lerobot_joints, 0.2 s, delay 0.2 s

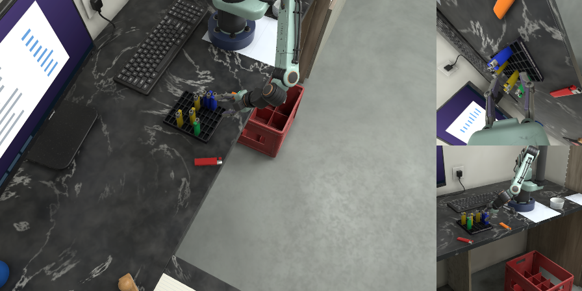R joints -57 62 -25 81 29 67 36, 358 143 100, -1 -70 -72, 36 66 -65, 41. Camera 905 399 991, -42 -21 -88, -45 89 0
{"j1.pos": -56.8, "j2.pos": 61.7, "j3.pos": -25.5, "j4.pos": 81.1, "j5.pos": 28.8, "j6.pos": 67.2, "j7.pos": 35.5, "grip.pos": 45}

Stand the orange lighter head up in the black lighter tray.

{"j1.pos": -67.1, "j2.pos": 59.8, "j3.pos": -29.5, "j4.pos": 89.6, "j5.pos": 16.2, "j6.pos": 68.0, "j7.pos": 6.8, "grip.pos": 45}
